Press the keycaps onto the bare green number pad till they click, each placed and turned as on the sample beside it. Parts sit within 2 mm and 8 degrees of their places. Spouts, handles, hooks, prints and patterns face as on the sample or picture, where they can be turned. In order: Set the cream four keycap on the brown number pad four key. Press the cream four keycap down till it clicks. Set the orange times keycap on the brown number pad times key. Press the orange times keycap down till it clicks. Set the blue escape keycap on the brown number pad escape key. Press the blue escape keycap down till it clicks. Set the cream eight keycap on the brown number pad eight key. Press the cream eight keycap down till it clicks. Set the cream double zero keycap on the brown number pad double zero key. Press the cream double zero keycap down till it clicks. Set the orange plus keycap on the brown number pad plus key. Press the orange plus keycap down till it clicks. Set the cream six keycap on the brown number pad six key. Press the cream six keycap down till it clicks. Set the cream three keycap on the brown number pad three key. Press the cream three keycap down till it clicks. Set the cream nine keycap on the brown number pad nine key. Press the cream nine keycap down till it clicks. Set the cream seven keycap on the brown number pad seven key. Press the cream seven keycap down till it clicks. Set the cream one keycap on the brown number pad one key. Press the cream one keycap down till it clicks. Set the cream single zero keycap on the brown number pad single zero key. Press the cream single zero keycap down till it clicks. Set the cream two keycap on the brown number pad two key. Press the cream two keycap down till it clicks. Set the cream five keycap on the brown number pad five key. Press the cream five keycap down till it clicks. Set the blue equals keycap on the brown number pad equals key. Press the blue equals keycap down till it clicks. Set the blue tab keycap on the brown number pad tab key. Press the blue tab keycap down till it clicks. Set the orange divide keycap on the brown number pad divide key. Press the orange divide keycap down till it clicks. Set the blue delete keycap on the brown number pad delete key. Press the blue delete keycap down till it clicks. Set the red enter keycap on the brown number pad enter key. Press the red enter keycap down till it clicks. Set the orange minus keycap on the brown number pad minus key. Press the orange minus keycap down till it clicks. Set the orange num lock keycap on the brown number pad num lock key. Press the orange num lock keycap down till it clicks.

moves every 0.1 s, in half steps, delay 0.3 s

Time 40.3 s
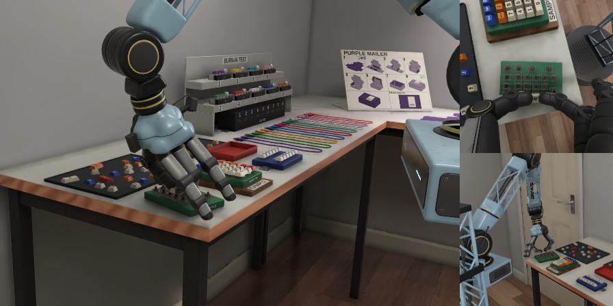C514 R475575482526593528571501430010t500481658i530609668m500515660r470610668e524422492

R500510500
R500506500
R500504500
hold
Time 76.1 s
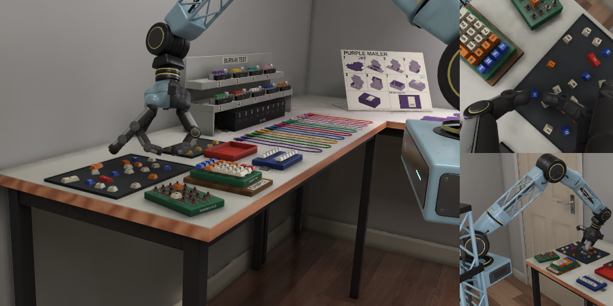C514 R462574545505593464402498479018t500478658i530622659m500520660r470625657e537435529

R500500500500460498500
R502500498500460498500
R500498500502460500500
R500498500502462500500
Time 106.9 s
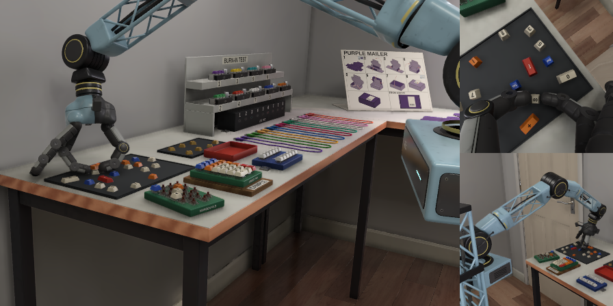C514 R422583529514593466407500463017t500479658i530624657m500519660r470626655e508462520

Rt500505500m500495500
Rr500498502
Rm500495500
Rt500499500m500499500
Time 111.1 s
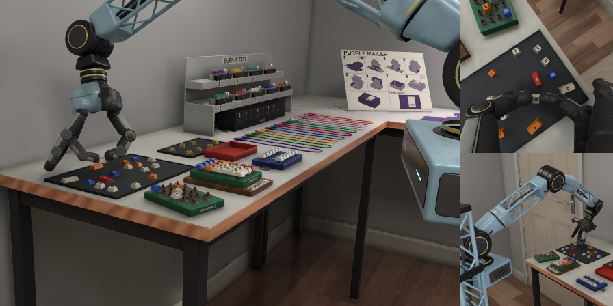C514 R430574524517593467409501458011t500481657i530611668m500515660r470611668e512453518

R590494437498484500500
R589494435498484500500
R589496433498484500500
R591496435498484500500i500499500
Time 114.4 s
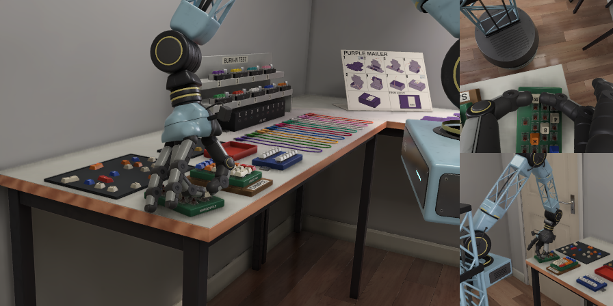C514 R488577481525593472430497428011t500481657i530610668m500515660r470610668e537418504

Rm500497499
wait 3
R500496500
R500492500
R500488500
R500486502t500501500
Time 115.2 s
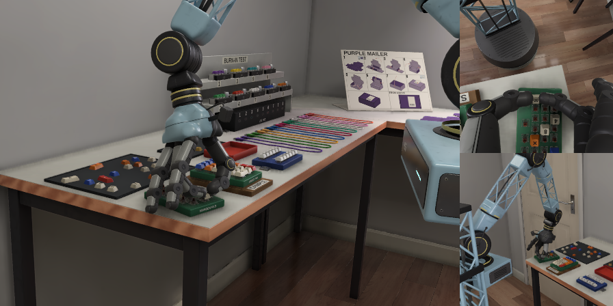C514 R489577481525593472430497428009t500482657i530610668m500514660r470610668e537418504

R498490502t500501500m500498499
R496494502t500501500
Rt500501501i500515489m500500501r500515489
Rt500504501m500497502
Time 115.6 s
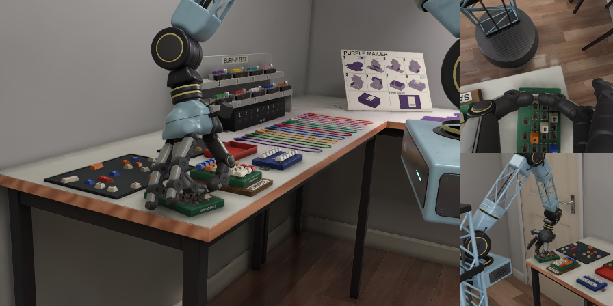C514 R489575481525593472430497428006t500483657i530610668m500512659r470610668e538417504

Rt500505500
Rt500505500m500496500r500503497
R498502496504500498500t500505500
R496504496506500496500t500500499m500498499
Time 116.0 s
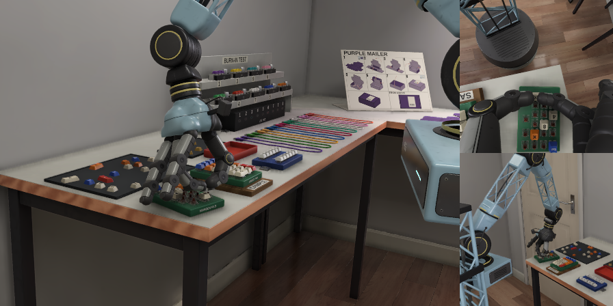C514 R488575481525593472430497428003t500485658i530621660m500511660r470622660e538416503

R498510496t500501499i500497503m500496498r500496504
R500514498i500495504r500493506
R500514500i500494505m500496498r500493506
R500512500i500495504r500495504
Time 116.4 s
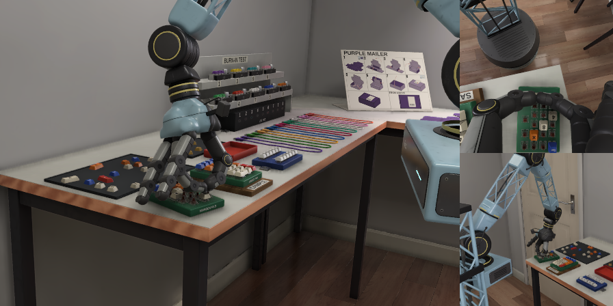C514 R488575481527593474430500428000t500488658i530624657m500509661r470624657e536417502

R500514500i500494504m500496498r500496503
R502516500t500503499i500494505m500493497r500495503
Ri500492505m500492497r500493505
Ri500492505r500492505
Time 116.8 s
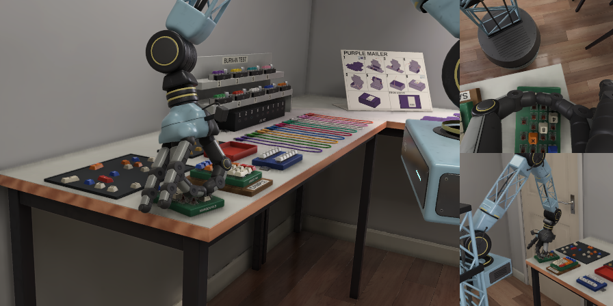C514 R488577481527593474430500428000t500489656i530618663m500507659r470617663e535418502

Rt500503500i500493504r500492505
Ri500492505r500492505
R498504500i500494503m500494498r500495503
R496486504500502498500t500498501i500504497m500500499r500505497
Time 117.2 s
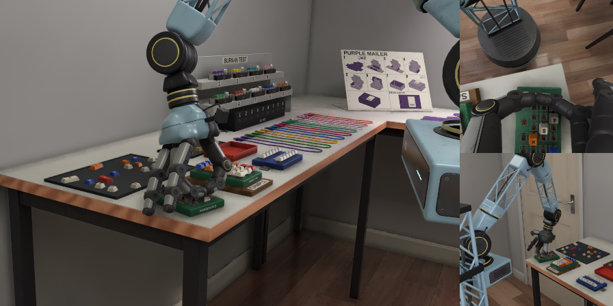C514 R488578481526593474430500428000t500489656i530609669m500507658r470610668e535418502

R483470515500508498500t500493502i500516489m500508501r500516489
R459464537500520500500t500490502i500516489m500512501r500516489
R438474557498530500500t500492501i500513491r500515489
R427490566498536500500i500508494
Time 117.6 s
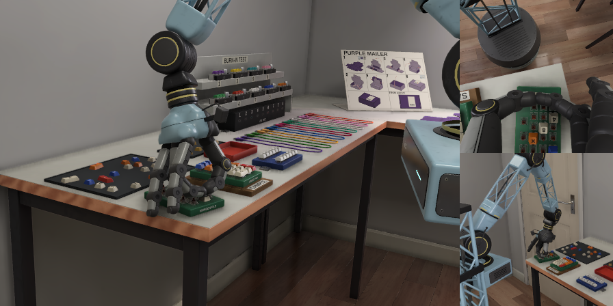C514 R487576481527593474430501429000t500488657i530606670m500508659r470607670e536417502

R425500566500538500500i500506495
R425504566502538500500
R427504566500536500500
R425504568500536500500
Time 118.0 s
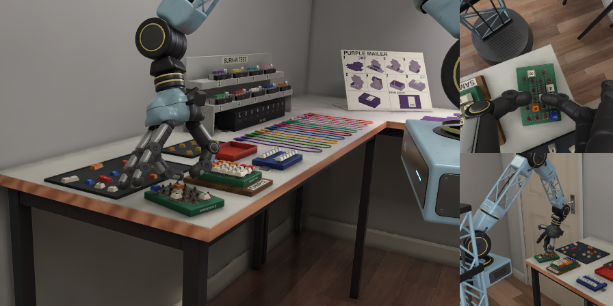C514 R474572493521593468416500446016t500479658i530622659m500519660r470624658e535421507

R427502568500536500500
R425504566502536500500
R427504566502536502500
R425504566500538502500
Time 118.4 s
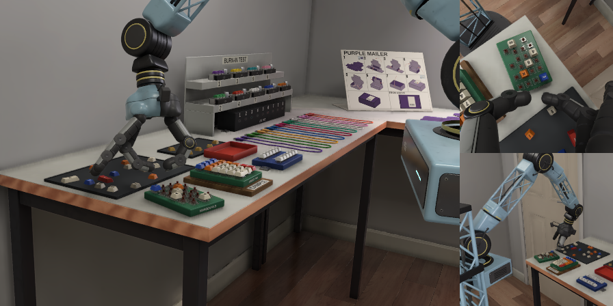C514 R459572506513593464405501469017t500479658i530625657m500519660r470624657e530428513

R427502566500538502500
R425502566500536500500
R427504566502536500500
R425504566502536502500
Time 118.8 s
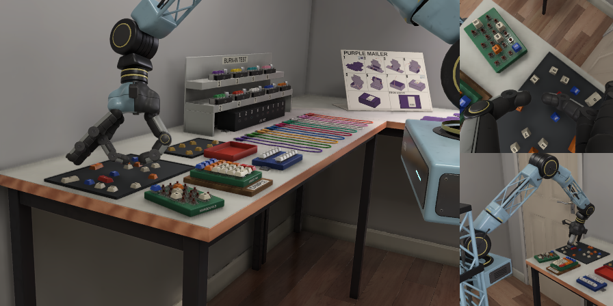C514 R445573518505593463400502492017t500479658i530625656m500519660r470624657e526434516

R431506563500536502500
R438512555500530502500
R451518544502524502500
R472522524502514502500
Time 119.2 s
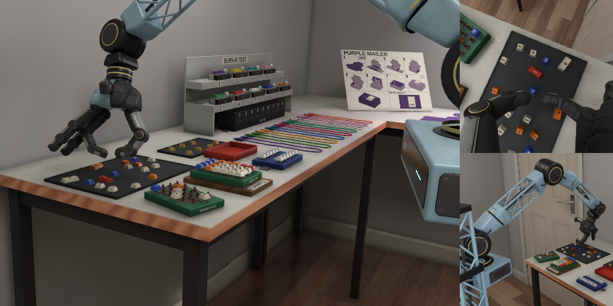C514 R430573532495593463402502518017t500479658i530625656m500519660r470624657e520444519

R489518509
R498512500
hold
R502500498500500500500
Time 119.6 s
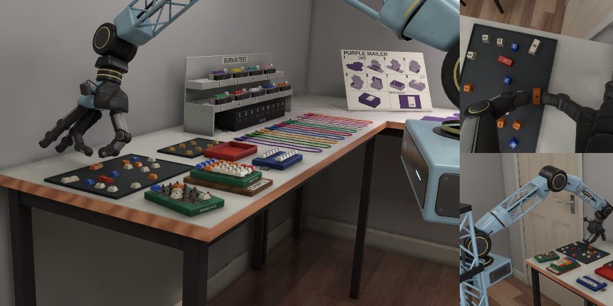C514 R419576541489593464406502534017t500479658i530625656m500519660r470624657e516452522

hold
R500500500
hold
hold
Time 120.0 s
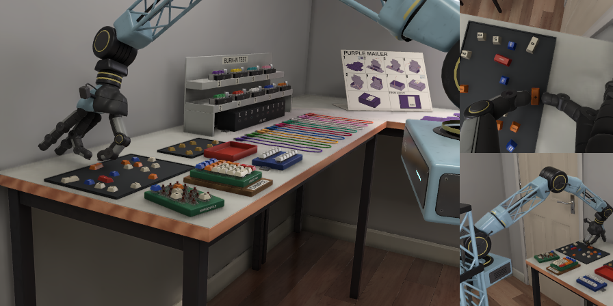C514 R419578541488593464406502535017t500479658i530625656m500519660r470624657e515453522

hold
R500512498
R500522498
R500524498
R500514500
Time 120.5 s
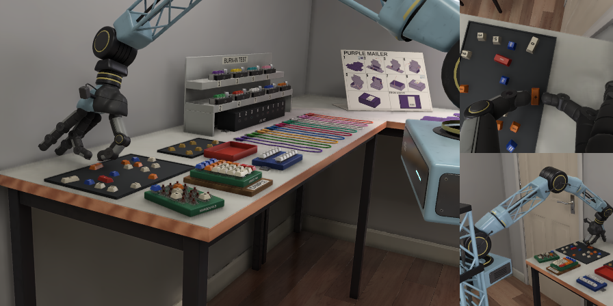C514 R419578541488593464406502535017t500479658i530625656m500519660r470624657e515453522

R504506498
R510504497
R514502495
R516500495r500498502
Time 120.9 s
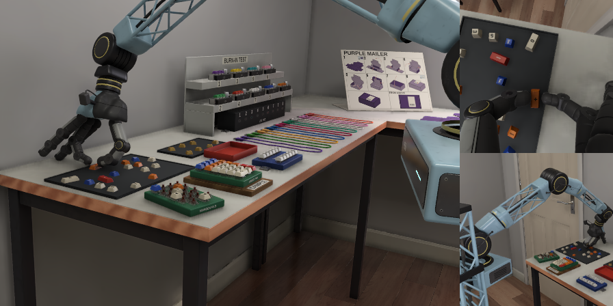C514 R419582541488593464406501535017t500479658i530625656m500519660r470625657e515455523

R516500493
R516500493
R514500495r500496503
R512500495
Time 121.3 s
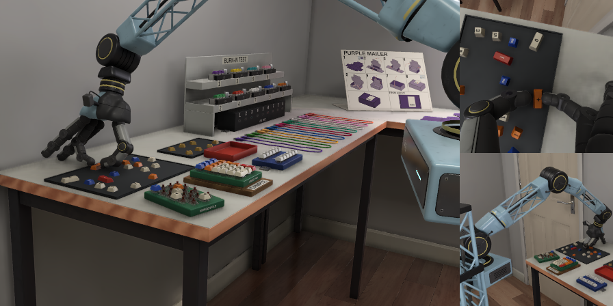C514 R422582540488593465406501535017t500479658i530625656m500519660r470627655e516453523

R504494500500486498500r500498502
R498490500500474498500r500497502
R496490500500478500500r500498502
R498492500r500500499
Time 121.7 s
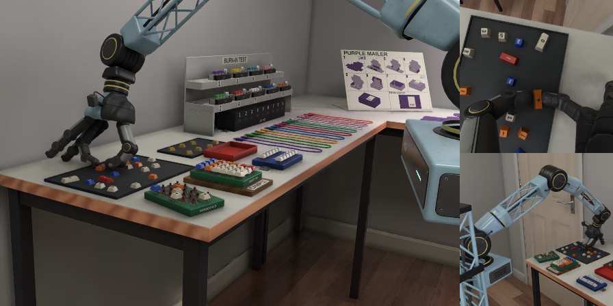C514 R424582539488593465406501534017t500478658i530625656m500519660r470625656e517451523

Rr500502499
hold
hold
hold
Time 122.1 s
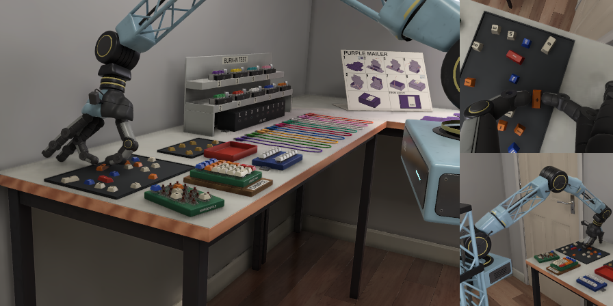C514 R424580539493593464403501522018t500478658i530625656m500519660r470623658e516452523

hold
R500502502
R498504502498502498500
R498512502
R498520502
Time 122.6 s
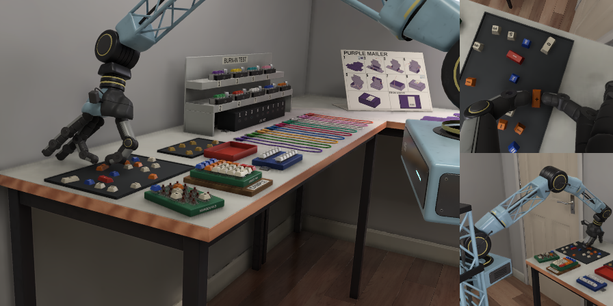C514 R424580539493593464403501523018t500478658i530625656m500519660r470625657e516453523

R500518502
R500512502r500499500
R500510500r500499500
Rr500498502
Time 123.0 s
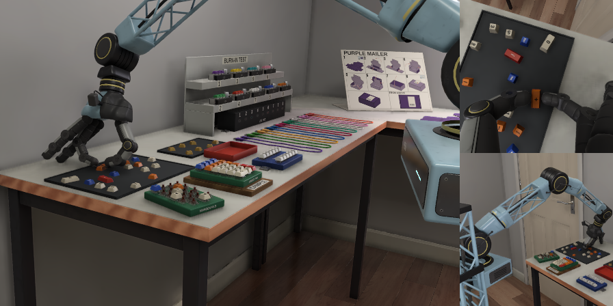C514 R423582540493593463403502523018t500478658i530625656m500519660r470626656e516454523

Rr500498502
hold
Rt500501500m500499500
Rt500505500m500495500
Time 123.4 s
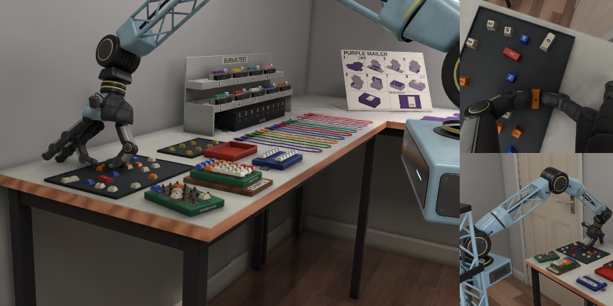C514 R423583540492593464403500523017t500478658i530625656m500519660r470627655e516454524

hold
Rm500495500r500498502
Rt500499500m500499500
Rt500500499i500496503m500497498r500496504
Ri500493506r500494506
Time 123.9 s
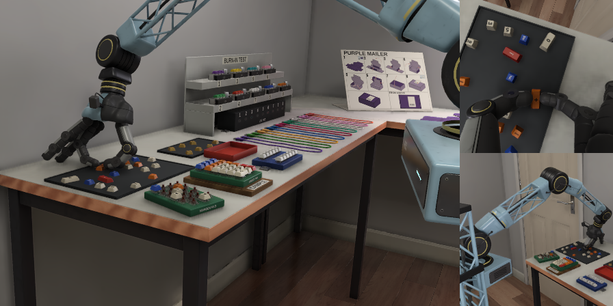C514 R423582540492593464403500523011t500482658i530625656m500516660r470627655e516454524

Rt500501500i500493506m500497499r500493506
Ri500494505r500493506
R500512500i500493505r500493507
R502520500
R502526500
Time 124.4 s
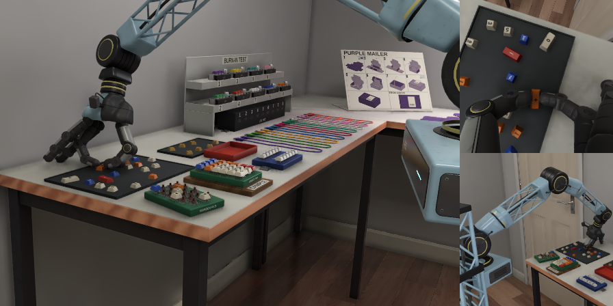C514 R423583540491593464403500523011t500481657i530619661m500515660r470626656e516454524

R502532500i500498501r500492507
R502532500
hold
R502528500
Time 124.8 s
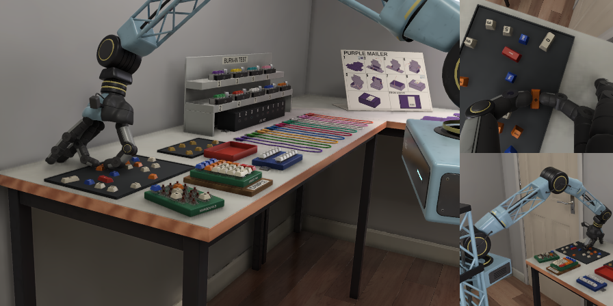C514 R423583540490593464403499523011t500481657i530613666m500515660r470625657e516454524

R502526500
R502522500
R502518500
R502516500
R502512500
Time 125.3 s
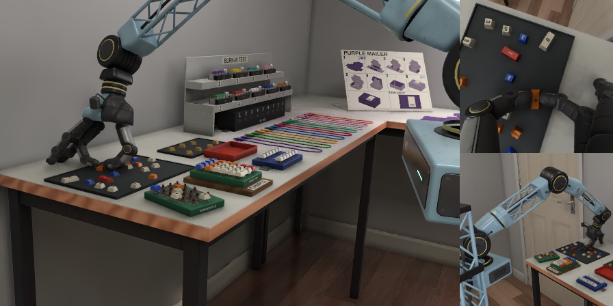C514 R423583540490593465403498524011t500481656i530611667m500515659r470625657e516454524

R502510500
R502506498
R502504498
R502502498
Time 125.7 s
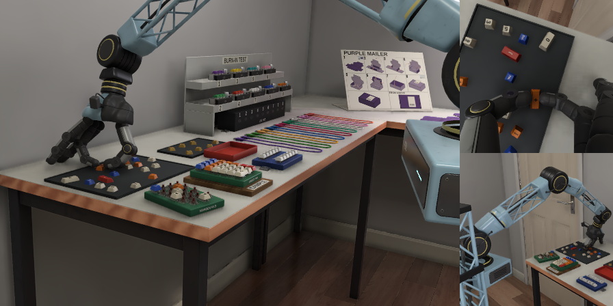C514 R423583540490593465403498523011t500481657i530611667m500515660r470624657e516454524

R504498498
R504494498
R502488498
R502484500
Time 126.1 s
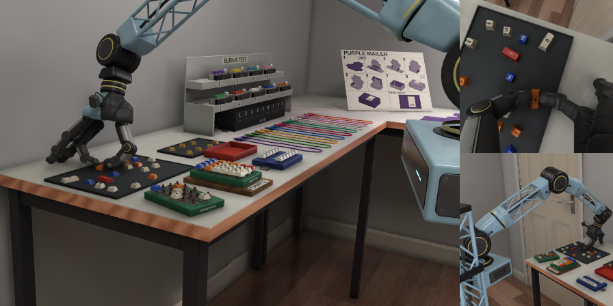C514 R423582540491593464403500523011t500481658i530611667m500515660r470623658e516454524

R502484500
R500488500
hold
Rt500503499
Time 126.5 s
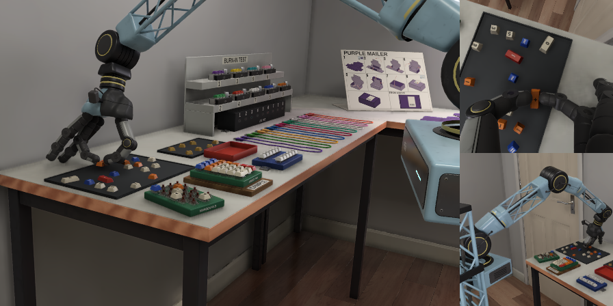C514 R423579540493593463403502523011t500481658i530611667m500515660r470616664e516453523

hold
hold
R510484493500496500500
R521472482500490500500
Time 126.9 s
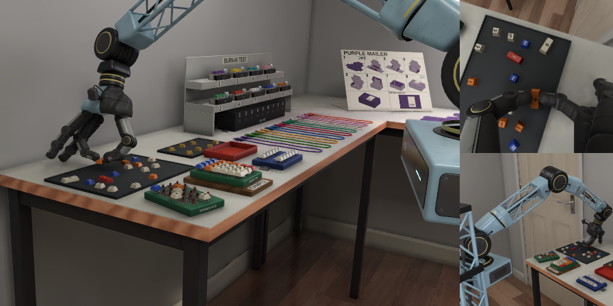C514 R423578540493593463403502523010t500481658i530611667m500515660r470616665e516453523

R542472465500478500500i500499501m500497499r500501499
R559484452500470498500
R568492445500464498500
R570494445500464498500
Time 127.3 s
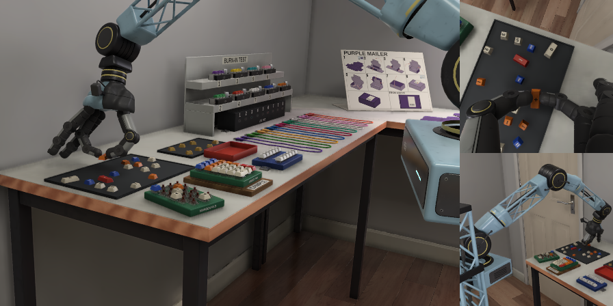C514 R428574536496593463401502516010t500482658i530611667m500515660r470615665e519448521

R570496443500464498500
R568496443500464498500
R568496443500464498500
R570496445500464498500m500496498
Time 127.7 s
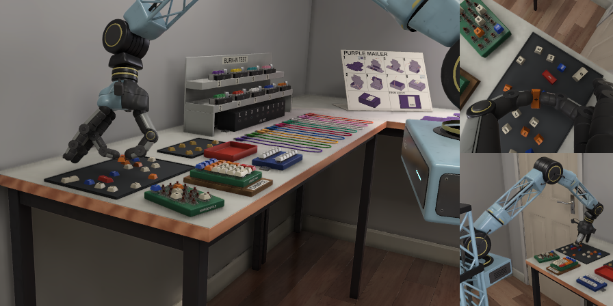C514 R440573526504593463400502494010t500482658i530611668m500515661r470614666e523441519

R570496445500462498500r500503498
R568496443500464498500i500499501
R568498443500464496500
R568496445500464496500
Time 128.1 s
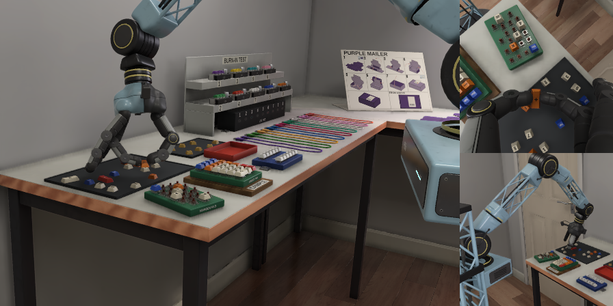C514 R455572515514593466405503469010t500482658i530610668m500515661r470613666e527432515

R568494443500464498500
R568496445500464498500
R561502451500468498500
R551506458500474498500
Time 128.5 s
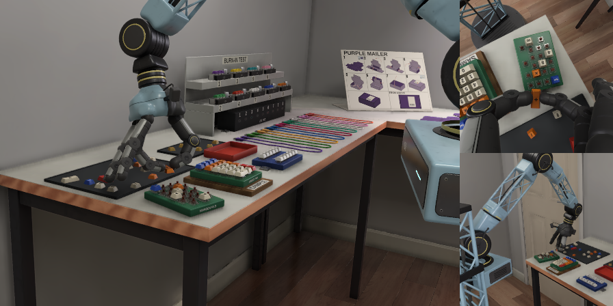C514 R471572502524593471418504443010t500482658i530610669m500515661r470616664e532423508

R534510471500484498500
R519514487500490498500
R506512496
hold
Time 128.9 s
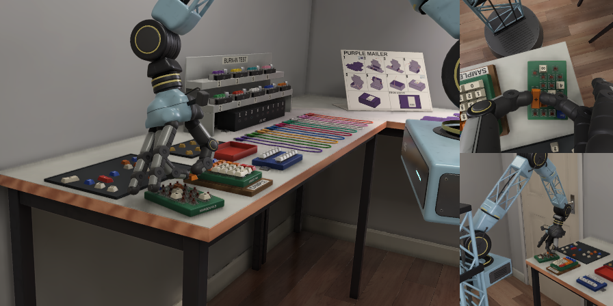C514 R481573493530593477430505429010t500482658i530610669m500515661r470616664e534419504

hold
hold
hold
hold
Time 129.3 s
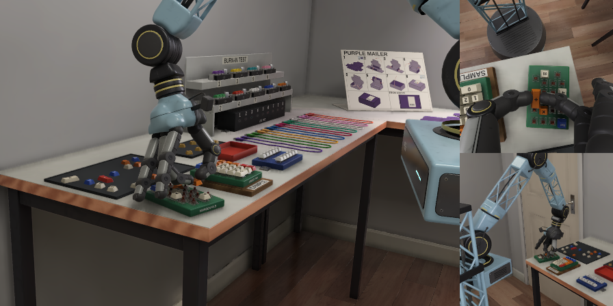C514 R482574493531592477431505427010t500482658i530610669m500515661r470616664e533420504

hold
R504506502494502506500
R506512502491504511500
R506512504
R500510500496500504500
R500508498
